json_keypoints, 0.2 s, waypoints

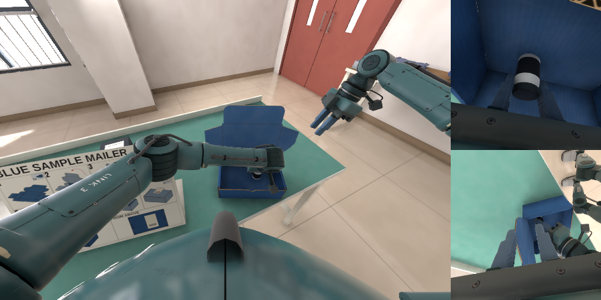R 533 -315 236, -2 33 -94, -100 3 3, 30. L 499 -135 50, 49 0 -87, 1 100 0, 35. Base. Head 0 46. Camera 110 0 565, 70 0 -72, 0 -100 0
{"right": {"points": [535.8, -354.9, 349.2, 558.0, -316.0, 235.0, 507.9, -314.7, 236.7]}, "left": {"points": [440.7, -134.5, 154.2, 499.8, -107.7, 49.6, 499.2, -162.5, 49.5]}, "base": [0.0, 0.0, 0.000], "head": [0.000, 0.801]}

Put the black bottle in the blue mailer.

{"right": {"points": [535.8, -354.9, 349.0, 558.0, -316.0, 234.9, 508.0, -314.6, 236.6]}, "left": {"points": [440.5, -133.1, 152.3, 499.5, -112.6, 47.7, 498.9, -155.1, 47.7]}, "base": [0.1, 0.0, 0.000]}
